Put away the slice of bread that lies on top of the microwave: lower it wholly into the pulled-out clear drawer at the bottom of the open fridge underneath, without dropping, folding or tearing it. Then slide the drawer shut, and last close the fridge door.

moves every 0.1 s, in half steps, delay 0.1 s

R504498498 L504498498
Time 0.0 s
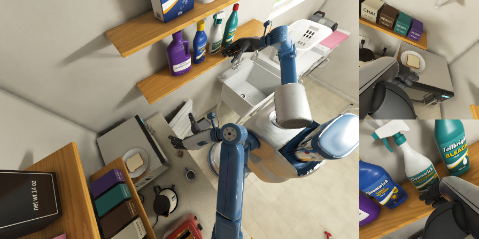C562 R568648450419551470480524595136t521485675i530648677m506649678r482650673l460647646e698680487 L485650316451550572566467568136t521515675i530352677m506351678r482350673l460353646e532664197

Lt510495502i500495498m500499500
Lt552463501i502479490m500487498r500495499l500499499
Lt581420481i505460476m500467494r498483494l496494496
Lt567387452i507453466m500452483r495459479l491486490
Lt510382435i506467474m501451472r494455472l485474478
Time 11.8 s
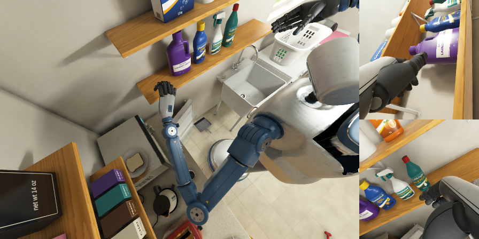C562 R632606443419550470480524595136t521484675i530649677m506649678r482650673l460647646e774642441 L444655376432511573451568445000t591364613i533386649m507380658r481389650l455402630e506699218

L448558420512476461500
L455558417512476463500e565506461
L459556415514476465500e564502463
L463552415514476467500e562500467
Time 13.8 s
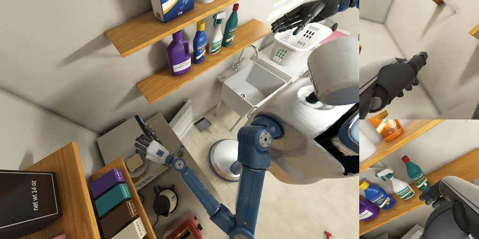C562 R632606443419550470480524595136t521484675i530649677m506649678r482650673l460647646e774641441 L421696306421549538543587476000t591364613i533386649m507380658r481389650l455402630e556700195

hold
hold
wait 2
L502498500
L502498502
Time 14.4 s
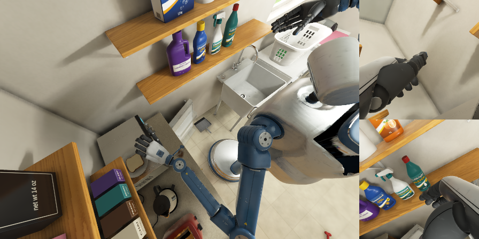C562 R632606443419551470480524595136t521484675i530649677m506649678r482650673l460647646e773642441 L421696306421549538543587476000t591364613i533386649m507380658r481389650l455402630e557699195

hold
hold
hold
L503504494500492500500e505520509
L503508492502482502500e510548521
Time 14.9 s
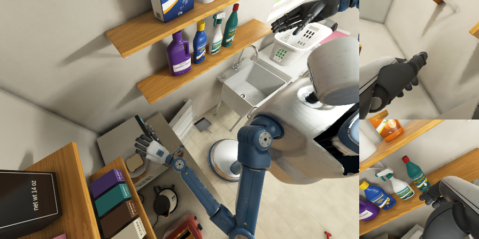C562 R632606443419551470480524595136t521484675i530649677m506649678r482650673l460647646e773642441 L421696306421549538543587476000t591364613i533386649m507380658r481389650l455402630e556699195

L505512490502472502500e514574538
L505516489502466504500e515588550
L505518489500464504500e508584555
L503520488500464504500e498576556
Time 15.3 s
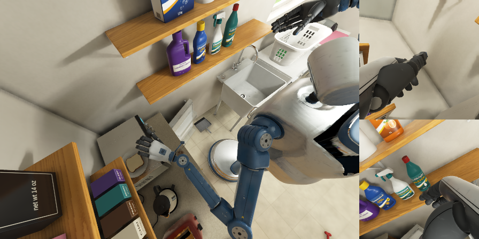C562 R632606443419551470480524595136t521484675i530649677m506649678r482650673l460647646e773641441 L421698304415547523545588485000t591364613i533386649m507380658r481389650l455402630e559713202

L501518488500464502500
L499518488502464500500
L497518488502464498500
L496520485503464494500e467552561
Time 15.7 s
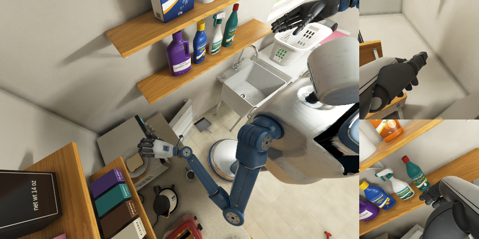C562 R632606443419551470480524595136t521484675i530649677m506649678r482650673l460647646e773642441 L421702301411545501545589498000t591364613i533386649m507380658r481389650l455402630e558729215

L490522483503464488500e457542558
L486520482504466484500
L482520484504470478500
L478520483505472474500
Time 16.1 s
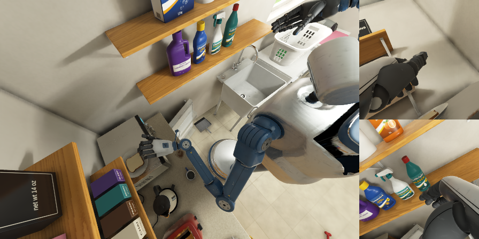C562 R632606443419550470480524595136t521484675i530649677m506649678r482650673l460647646e773641441 L419707297416551481549586513000t591364613i533386649m507380658r481389650l455402630e551739228

L476520483507476473500
L476518483509478471500
L476516483509480471500e434506551
L475514485509482473500e434500547
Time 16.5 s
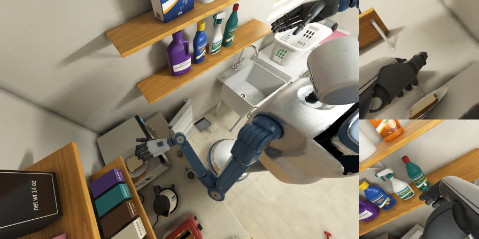C562 R632606443419551470480524595136t521484675i530649677m506649678r482650673l460647646e774641441 L415713294432567470561575527000t591364613i533386649m507380658r481389650l455402630e539744240

L479512486509484477500
L483510488506486481500
L487508491504490484500
L493504493503494490500
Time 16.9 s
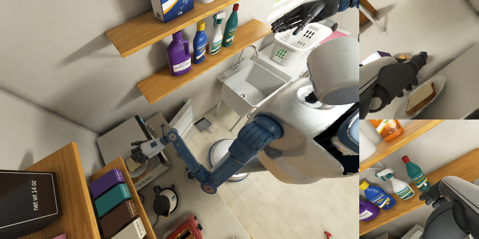C562 R632606443419550470480524595136t521484675i530649677m506649678r482650673l460647646e774641441 L412717291448579468569561539000t591364613i533386649m507380658r481389650l455402630e528744249

L497500494
L500496496500498498500
L502496498500500500500
hold
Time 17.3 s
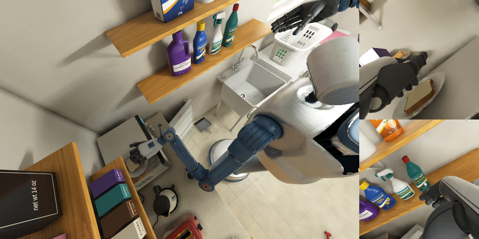C562 R632606443419550470480524595136t521484675i530649677m506649678r482650673l460647646e774641441 L410718290453582468571557542000t591364613i533386649m507380658r481389650l455402630e525744251

hold
L487502489
L472506479e493492493
L463508474e489490491
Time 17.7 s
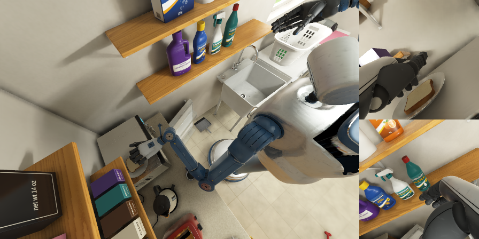C562 R632606443419550470480524595136t521484675i530649677m506649678r482650673l460647646e774641441 L410718290453582468571557542000t591364613i533386649m507380658r481389650l455402630e525744251

L461508474e491492493
L461508474e492494497
L463506474e492492495
L463506474e492492495
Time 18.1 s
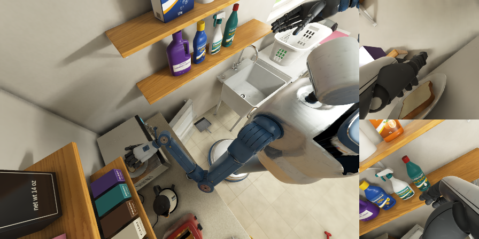C562 R632606443419550470480524595136t521484675i530649677m506649678r482650673l460647646e774642441 L401720285453582468571557542000t591364613i533386649m507380658r481389650l455402630e523742250

L463506474e492492495
L465508474e492494495
L466510476e492494495
L474514481
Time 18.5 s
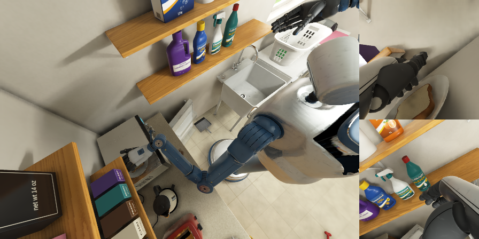C562 R632606443419550470480524595136t521484675i530649677m506649678r482650673l460647646e774641441 L393722280453582468571557542000t591364613i533386649m507380658r481389650l455402630e521740249

L483512488
L493508493
hold
hold
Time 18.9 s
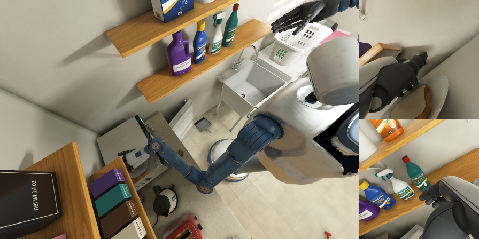C562 R631606443419551470480524595136t521484675i530649677m506649678r482650673l460647646e774642441 L388725277453582468571557542000t591364613i533386649m507380658r481389650l455402630e521740248

hold
L502500498
L502504498
L502508498
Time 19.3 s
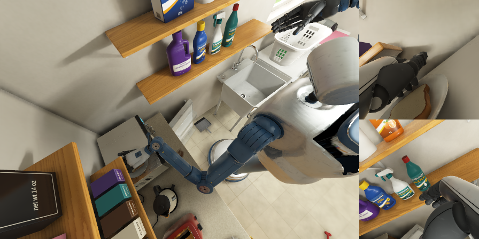C562 R632606443419551470480524595136t521484675i530649677m506649678r482650673l460647646e774642441 L389725277453582468571557542000t591364613i533386649m507380658r481389650l455402630e521740248

L502508498
L502508498
L502508498
L502508500
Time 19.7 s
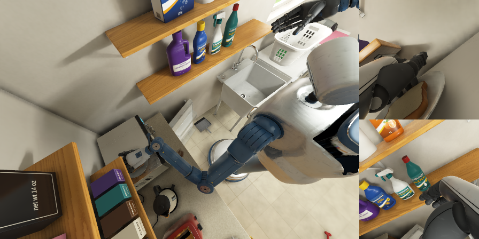C562 R632606443419551470480524595136t521484675i530649677m506649678r482650673l460647646e774642441 L389727277453582468571557542000t591364613i533386649m507380658r481389650l455402630e522741248

L502508500
L502496498
hold
Lr500501501
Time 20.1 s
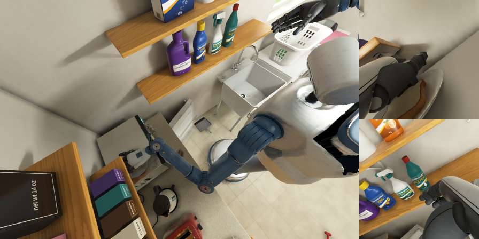C562 R632606443419551470480524595136t521484675i530649677m506649678r482650673l460647646e774642441 L389728277453582468571557542000t591364613i533386649m507380658r481388650l455402630e523741249

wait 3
Li499500499
L506498503
L510500505r501501499
L511502505
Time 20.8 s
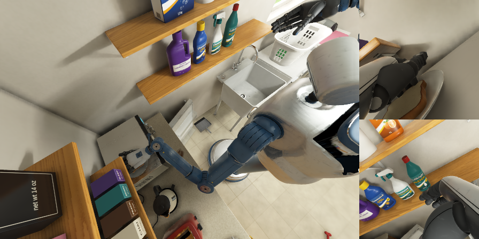C562 R632606443419551470480524595136t521484675i530649677m506649678r482650673l460647646e774642441 L389728277453582468571557542000t591364613i532386648m507380658r481389651l455402630e523741249

L512502503i501500501
L511502505
L511502505
L502498498i500501500r499500500
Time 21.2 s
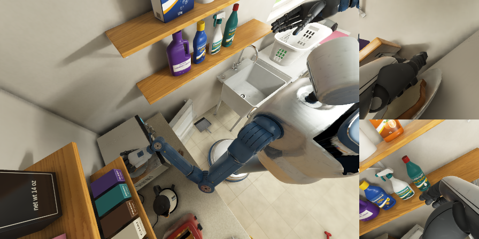C562 R632606443419551470480524595136t521484675i530649677m506649678r482650673l460647646e774642441 L391728278453582468571557542000t591364613i533385649m507380658r482389650l455402630e524742249

hold
Li500502500
hold
hold
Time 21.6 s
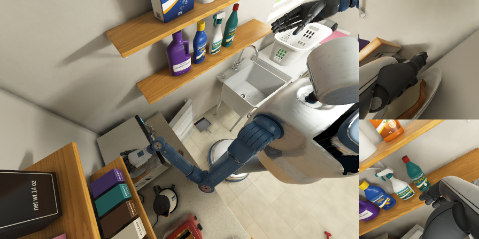C562 R632606443419551470480524595136t521484675i530649677m506649678r482650673l460647646e774642441 L391728278453582468571557542000t591364613i533386649m507380658r481389650l455402630e524742249

hold
L510500505i500500499
L519500510
L527500513
L527498513
L525498513
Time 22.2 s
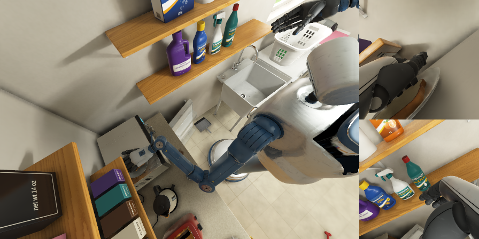C562 R631606443419551470480524595136t521484675i530649677m506649678r482650673l460647646e774642441 L394729280453582468571557542000t591364613i533386648m507380658r481388650l455402630e526744250

L525500513i499500500r501501501
L525500511e508504501
L525500511i499500501e506504501
L525500511r500501500e506504503
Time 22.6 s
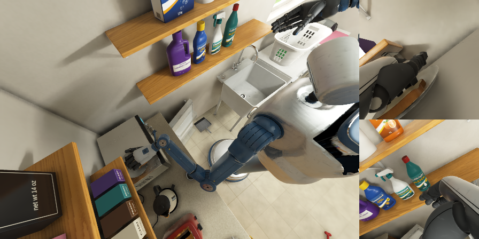C562 R632606443419551470480524595136t521484675i530649677m506649678r482650673l460647646e774642441 L399728283452582468570557542000t591364613i532386648m507380658r482388651l455402630e528745250

L525500513i500501501e508506505
L525498513i501501500e508506505
L523494511r500501499e503504506
L513474505e489498505
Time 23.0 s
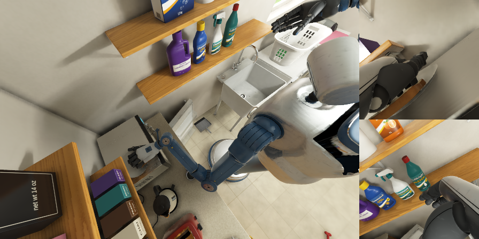C562 R632606443419551470480524595136t521484675i530649677m506649678r482650673l460647646e774642441 L404728286452582468570558542000t591364613i532386649m507380658r482389651l455402630e530746251

L508454503r499501499e475490505
L527448513r499500500e477494508
L551450528r500499500e487500513
L561438529500498502500e482498514
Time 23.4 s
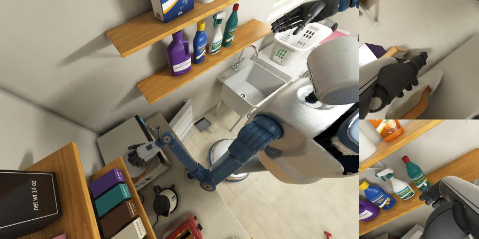C562 R631606443419551470480524595136t521484675i530649677m506649678r482650673l460647646e774642441 L407721288453582468571557542000t591364613i533386649m507380658r481390650l455402630e527745252

L560422525500498504500e470492513
L554412518500498504500e461490522
L549412513500498504500e470508557
L539422510e478524588
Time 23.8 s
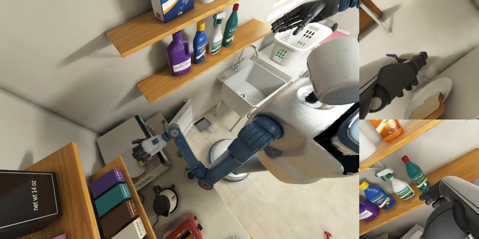C562 R632606443419551470480524595136t521484675i530649677m506649678r482650673l460647646e773642441 L419706294450580467568560542000t591364613i533386649m507380658r481389650l455402630e523745254

L533436508500498502500e487530601
L526452505e492526590
L520466502500500502500e498518572
L510482499e501510542
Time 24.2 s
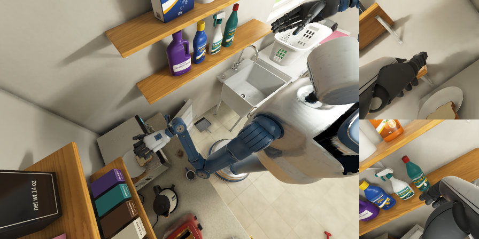C562 R632606443419551470480524595136t521484675i530649677m506649678r482650673l460647646e773642441 L426693296448579467567561543000t591364613i533386649m507380658r481389650l455402630e520750272

Le500504516
L500498496
hold
hold
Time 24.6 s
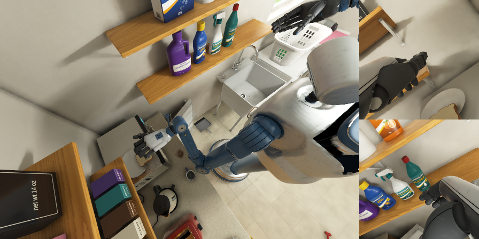C562 R632606443419550470480524595136t521484675i530649677m506649678r482650673l460647646e774642441 L427690296448579468567561543000t591364613i533386649m507380658r481389650l455402630e521751278

hold
hold
L500500496
hold
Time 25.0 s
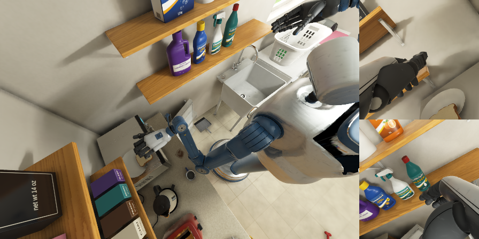C562 R632606443419550470480524595136t521484675i530649677m506649678r482650673l460647646e774642441 L427690297448579467567561543000t591364613i533386649m507380658r481389650l455402630e520751278

hold
L500498498
hold
Lt503503502i500499503
Lt516529520i500492516m500497505r500507499l500501499
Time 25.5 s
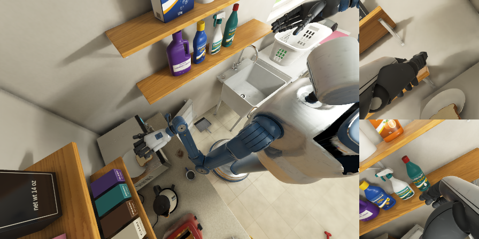C562 R632606443419550470480524595136t521484675i530649677m506649678r482650673l460647646e774642441 L427690297448579467566561543000t591364613i533386649m507380658r481389650l455402630e520751278

Lt509573546i500474524m501488512r501528487l501510496
Lt469610558i501470521m501480516r503546465l507530482
Lt421615539i501479509m502481512r504541452l512536469
Lt431570517i500497503m501490506r503522463l507528464
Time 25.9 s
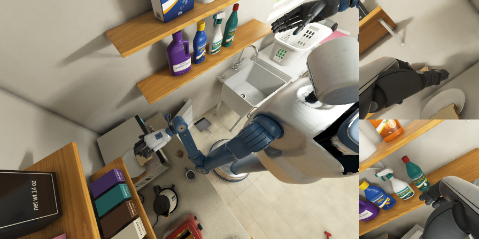C562 R632606443419550470480524595136t521484675i530649677m506649678r482650673l460647646e774642441 L427690297448579467567561543054t598437662i533358675m508366671r483420633l460417623e520751278

Lt456536498i500499500m501492503l508513477
Lt486514496r501502493l505501491
Lt493508498l504500495
hold
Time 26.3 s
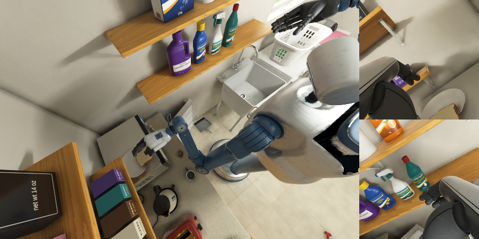C562 R632606443419550470480524595136t521484675i530649677m506649678r482650673l460647646e774642441 L427690297448579467566561543136t524513676i534353678m509352678r486442596l467445588e520751278

hold
hold
L502502498500498502500t500494501i500501500m500501500e509506511
L502504498498498504500t500490502i500505501m500504500e518514520
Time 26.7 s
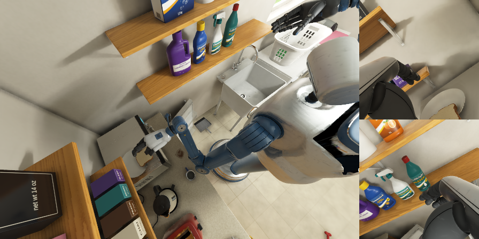C562 R632606443419550470480524595136t521484675i530649677m506649678r482650673l460647646e774642441 L427690297448579467566561543136t522515675i534353678m509351678r486443594l470445585e520751278

L502508498t500489501i500507500m500508500e524516523
L502508498498500504500t499489500i500505499m500510500e526516521
L502510498498500504500t499490500i500504498m500510500e525514509
L504512498497500506500t500490500i500506499m500510500
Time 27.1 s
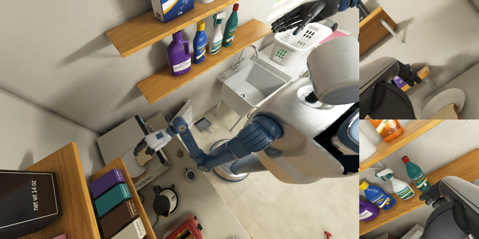C562 R632606443419550470480524595136t521484675i530649677m506649678r482650673l460647646e774641441 L427692297447577466565563542120t522502677i533363679m509359678r486443594l470445585e525754282

L504512498497500506500t500490500i500508500m500510500
L504512498497500506500t500489500i500509500m500511500
L502514500495500506500t500489500i500510500m500511500
L502516500495498506500t500490500i500510500m500511500
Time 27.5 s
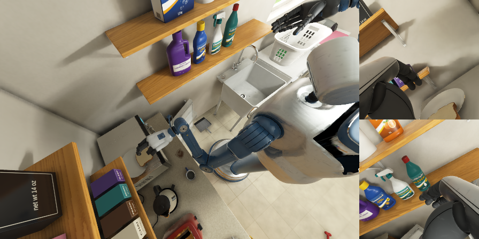C562 R632606443419550470480524595136t521484675i530649677m506649678r482650673l460647646e774642441 L428694297444575464562567541095t521489677i533373678m509373678r486443594l470445585e530756280

L504516500497498506500t500491500i500510500m500510500
L504516500497500506500t500491500i500510500m500510500
L504516498495500506500t500492500i500511500m500510500
L502516498495500506500t500492500i500511500m500511500
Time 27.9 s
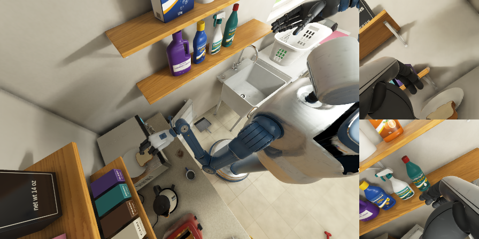C562 R632606443419550470480524595136t521484675i530649677m506649678r482650673l460647646e774642441 L428697297441571462559570539069t521476677i533386678m509387678r486443594l470445585e536758278

L502516498497500506500t500491500i500511500m500511500e522504482
L502516500497500506500t500491500i500510500m500511500e520502482
L504516498495498506500t500497500i500506500m500505500
L504516500495498506500t500497500i500505500m500504500
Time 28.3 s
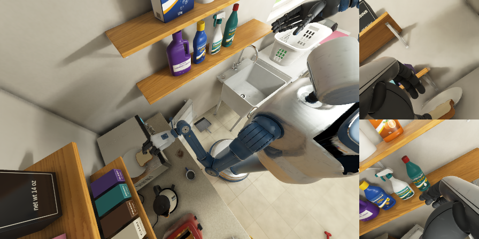C562 R632606443419550470480524595136t521484675i530649677m506649678r482650673l460647646e774642441 L429701297438568459556574537044t521465677i533400678m509401678r486443594l470445585e541759274

L502516500497500506500t500498499i500502499
L502516498497500506500t501491498i500505499m500505499r500500497l500499498
L502514498497500506500t500498500i500501500m500501500r499500500l500499500
L502514498497500506500t500497500i500502500m500502499r499500500l500500499
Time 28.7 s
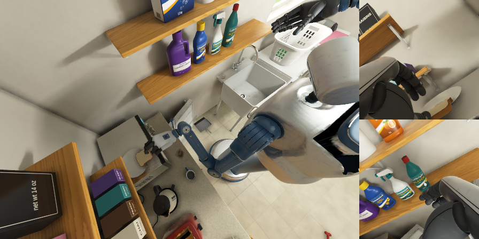C562 R632606443419550470480524595136t521484675i530649677m506649678r482650673l460647646e774642441 L429704298436564457553577536034t522461676i533406677m509406678r486443593l470444584e546760272

L502512498497500506500t499503501i500499500m500499500r500500502l500501501
L502512498498498504500
L502512498496500504500
L502510500498500504500t500501500
